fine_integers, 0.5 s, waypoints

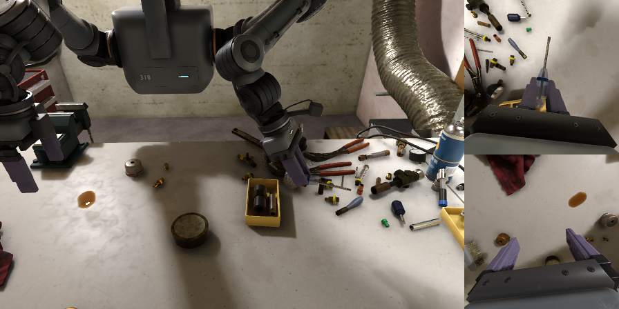R 626 -139 215, 0 0 -100, -100 -3 0, 94. L 566 388 146, 18 46 -87, 93 -37 0, 22. Base. Camera 1095 250 555, -83 -2 -55, -1 100 -2
62596,-13893,21531,22567,-21843,-30,9400,56564,38820,14639,-23029,-15610,-6114,2162,0,0,0

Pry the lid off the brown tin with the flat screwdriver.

62612,-13549,21163,23521,-21231,413,9400,56515,38312,14673,-23190,-15429,-6164,0,0,0,0
